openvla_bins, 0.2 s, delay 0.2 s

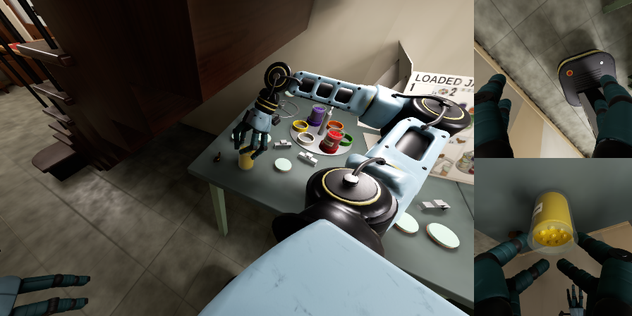R 21 -28 518, -40 80 46, 54 60 -58, 50, tips 19 -34 131, 19 33 131, -19 13 126, -19 -13 126. L -351 270 282, 0 69 72, 89 -33 31, 112, tips 19 66 131, 19 -66 131, -19 -66 131, -19 66 131. Base. Head -47 46. Camera 440, 0 -69 -72

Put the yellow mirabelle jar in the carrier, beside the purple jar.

148 105 131 128 137 138 81 128 128 128 128 128 128 128 128 128 128 128 128 128 128 128 128 128 128 255 128 128 128 128 128 128 128 128 128 128 128 128 128 128 128 128 128
